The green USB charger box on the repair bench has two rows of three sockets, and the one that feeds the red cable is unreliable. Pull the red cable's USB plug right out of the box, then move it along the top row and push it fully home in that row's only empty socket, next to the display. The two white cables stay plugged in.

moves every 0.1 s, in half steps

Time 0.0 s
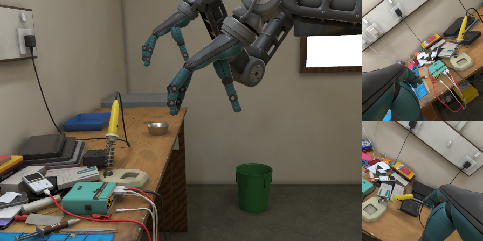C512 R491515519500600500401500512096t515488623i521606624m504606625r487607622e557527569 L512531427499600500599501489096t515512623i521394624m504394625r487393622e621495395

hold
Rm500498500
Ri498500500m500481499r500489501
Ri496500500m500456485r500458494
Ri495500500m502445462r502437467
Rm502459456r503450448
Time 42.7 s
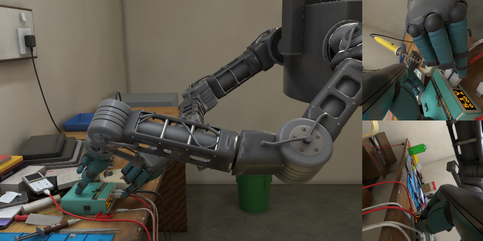C512 R467583451428568488478461411000t516541626i518552626m506544565r490543558e518550569 L443577454442581509492505400054t514487624i521418625m504418625r488418622e554553417

hold
Lt508499501
hold
hold
Li509506501
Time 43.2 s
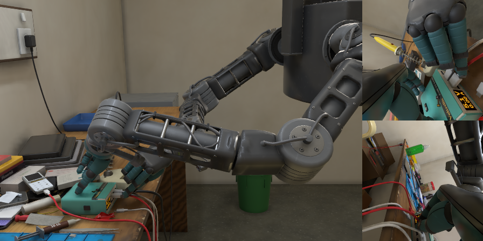C512 R467584451428568486478459412000t516541626i518552626m506544565r490543558e518551570 L444577454442581508492505400054t514487625i521419625m504418625r488418622e554553417

hold
hold
hold
R486506515 Lt508500500
Li509505501
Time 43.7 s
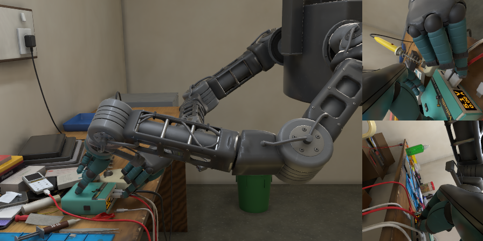C512 R467584451428568486478459412000t516541626i518552626m506544565r490543558e518551570 L444577454442581509492505400054t514487625i521419625m504418625r488418622e554553417

hold
hold
hold
hold
hold
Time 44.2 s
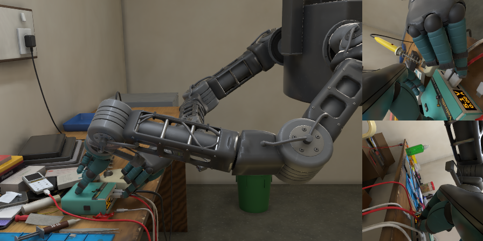C512 R467584451428568486478459412000t516541626i518552626m506544565r490543558e518551570 L444577454442581509492505400054t514487624i521419625m504418625r488418622e554553417

hold
hold
hold
hold
Lt509501500
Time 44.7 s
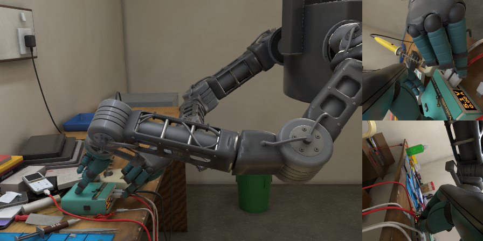C512 R467584451428568486478459412000t516541626i518552626m506544565r490543558e518551570 L444577454442581509492505400054t514487624i521419625m504418625r488418622e554553417

hold
hold
Li509504502
hold
hold
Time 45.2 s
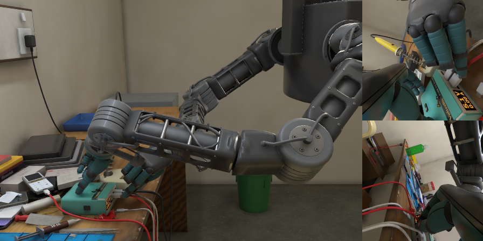C512 R467584451428568486478459412000t516541626i518552626m506544565r490543558e518551570 L444577454442581509492506401054t514488624i521419626m504418625r488418622e554553417

Li510503500
hold
hold
hold
hold
